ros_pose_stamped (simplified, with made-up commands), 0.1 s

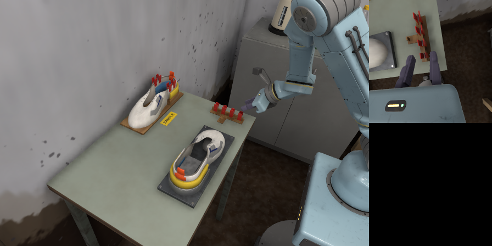R 457 -149 78, 71 -1 -70, -1 -100 0, 32. Camera 325 630 638, 33 -66 -67, -87 -49 5
pose: {position: {x: 0.4570, y: -0.1489, z: 0.0781}, orientation: {x: 0.923, y: -0.005, z: 0.385, w: 0.003}}
gripper: {position: 0.0320}

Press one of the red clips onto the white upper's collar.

pose: {position: {x: 0.4636, y: -0.1438, z: 0.0666}, orientation: {x: 0.923, y: -0.003, z: 0.385, w: 0.002}}
